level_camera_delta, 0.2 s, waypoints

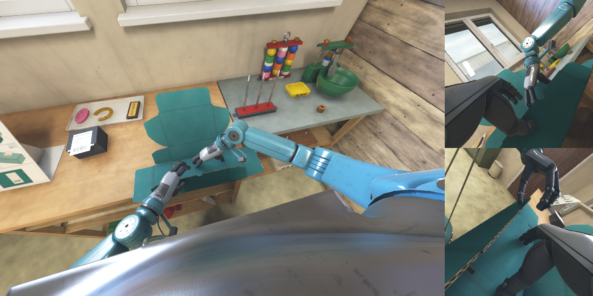R -56 592 305, -5 99 11, -97 -2 -24, 96, tips 16 -11 123, 21 106 124, 2 108 126. L -142 527 214, 23 77 60, -26 64 -72, 50, tips 17 -16 124, 22 -80 125, 4 -80 125. Base. Head -15 57. Camera 607, 0 84 54, 100 0 0

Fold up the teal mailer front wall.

R503512497499499496500t500499500i500500500m504504499 L490518521492497504494t498494499i500500500 B500500500
